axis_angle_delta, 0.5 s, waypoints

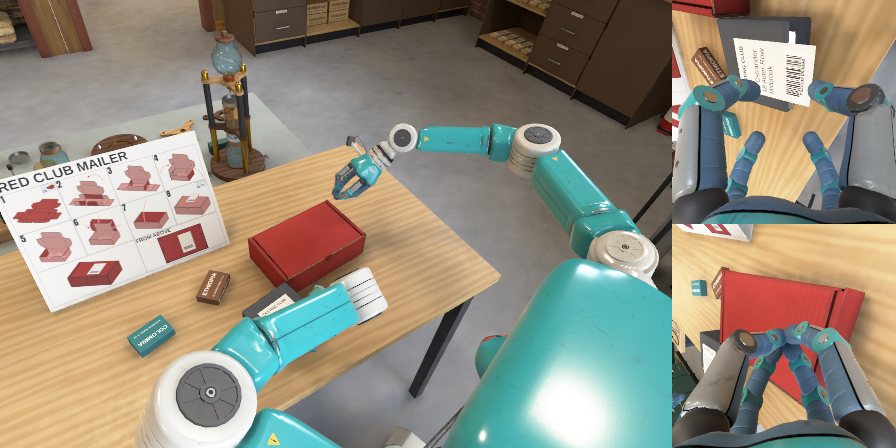R 637 -240 141, 38 61 -69, -63 -37 -68, 0, tips 0 -6 123, 9 0 123, 0 5 124, -9 0 123. L 435 89 154, 47 -4 -88, -68 -65 -33, 55, tips 0 35 123, 34 0 123, 0 -34 123, -34 0 123. Base. Camera 156 420 861, 41 -57 -71, -76 -64 8

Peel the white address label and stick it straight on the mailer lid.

right position: 0.0 0.0 0.0; thumb: 0.0 0.3 -0.2; index: -0.5 0.0 -0.2; middle: 0.0 -0.7 -0.3; ring: 0.5 0.0 -0.3
left position: 1.2 -0.5 -7.1; rotation: -0.10 -0.96 -0.24 0.1; gripper: 5.5; index: 0.1 0.0 0.0; middle: 0.0 0.0 0.0; ring: -0.1 0.0 0.0
base: 0.1 0.0 0.0
